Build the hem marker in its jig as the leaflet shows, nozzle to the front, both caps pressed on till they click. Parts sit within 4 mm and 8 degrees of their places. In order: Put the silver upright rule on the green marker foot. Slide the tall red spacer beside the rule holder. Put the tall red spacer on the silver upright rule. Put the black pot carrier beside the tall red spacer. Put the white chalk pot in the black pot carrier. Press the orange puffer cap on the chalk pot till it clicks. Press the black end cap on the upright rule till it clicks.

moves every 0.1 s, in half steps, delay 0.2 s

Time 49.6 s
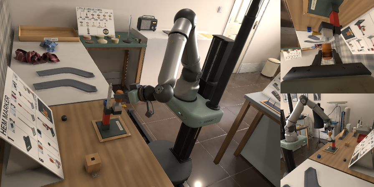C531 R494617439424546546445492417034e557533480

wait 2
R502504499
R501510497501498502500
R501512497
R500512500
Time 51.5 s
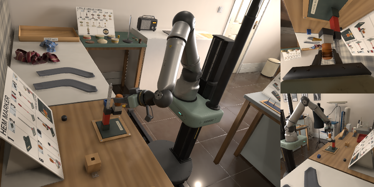C531 R494621438423545546445492417034e556535477

hold
hold
hold
hold
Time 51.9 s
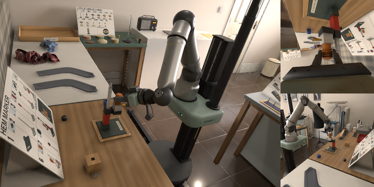C531 R494620438423545546445492417034e556534478

R500506500
R500510500
R500508500
R500502500500500500518
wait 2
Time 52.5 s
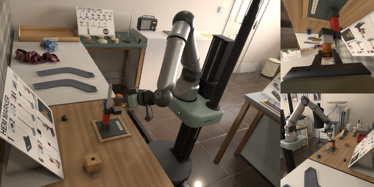C531 R494621438423545546445492417036e556535477

hold
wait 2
R513492491
R529484481
R538478477
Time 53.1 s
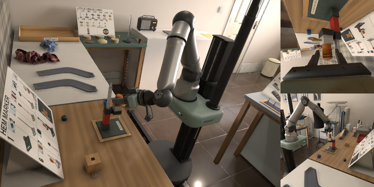C531 R494621438424545546445492417052e556535477

R534474474499502498500
R516472470491508500500
R491472464480514501503
R469474464470522502500
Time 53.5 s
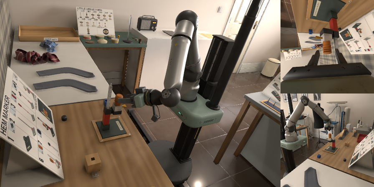C531 R502616433424546546444491417052e559534476

R456476466463528503500
R451482469461532502500
R451490473458532501500e469518500
R449496479456532502500e467518505
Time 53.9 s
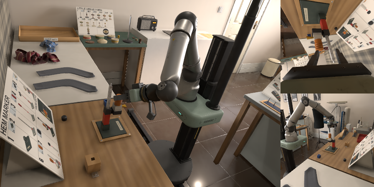C531 R495610425432557547431473433055e556537474

R445502483457532504500
R443508488459530503500
R441514494459530503500
R440522501457532504500
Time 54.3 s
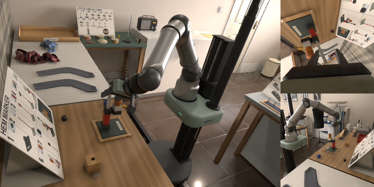C531 R483610420443571542418455465055e548541475

R443530506456532502500
R444534513458530501500
R445538519459530503500
R445546525457532504500
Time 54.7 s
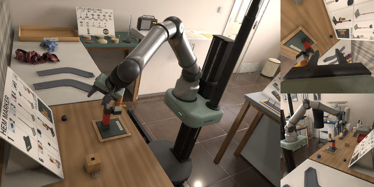C531 R470615420451582530414448502055e542543479

R447550529456532502500
R451552531458530501500
R453552535459530503500
R456552538457532504500
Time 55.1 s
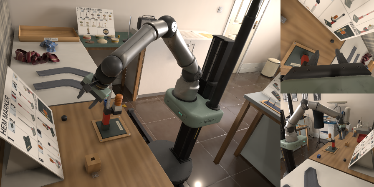C531 R458626426456589513420454539055e536544487

R459552538456532502500
R461552538458530501500e475506544
R462550537459530503500
R464550536459530503500
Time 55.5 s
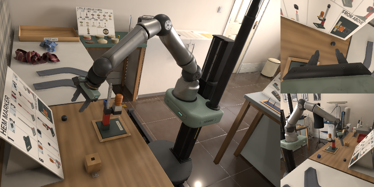C531 R448637434455589495435471570055e531545496

R467548532462528501500
R471542528471522501500
R479532517481514503500
R488520508489506501500
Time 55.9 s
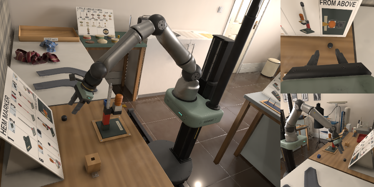C531 R440648442452585479453494588055e527548500

R495510503
hold
R499500498
hold
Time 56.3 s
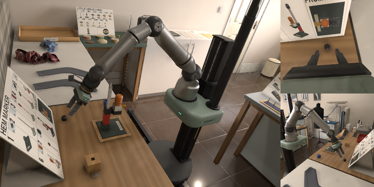C531 R437652443450583476457500590055e525549501

R500500500
hold
hold
R491512496
R483526493
